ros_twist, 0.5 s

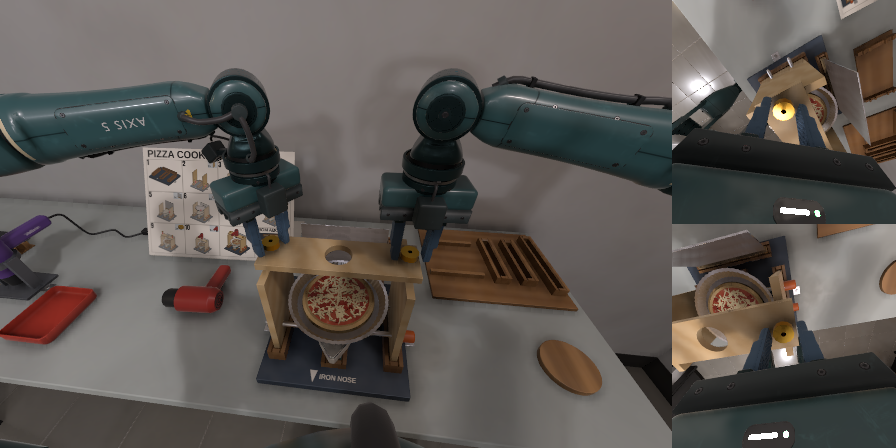R 415 -70 1020, 0 0 -100, 4 -100 0, 36. L 416 150 1017, 1 -1 -100, 75 -66 2, 36. Base. Camera 115 10 1297, 78 9 -61, 11 -99 0

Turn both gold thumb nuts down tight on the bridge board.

right_twist: {linear: {x: 0.000, y: 0.000, z: 0.000}, angular: {x: 0.00, y: 0.00, z: 0.25}}
right_gripper: {position: 0.000}
left_twist: {linear: {x: 0.000, y: 0.000, z: 0.000}, angular: {x: 0.00, y: 0.00, z: 0.27}}
left_gripper: {position: 0.000}
cmd_vel: {linear: {x: 0.000, y: 0.000}, angular: {z: 0.000}}
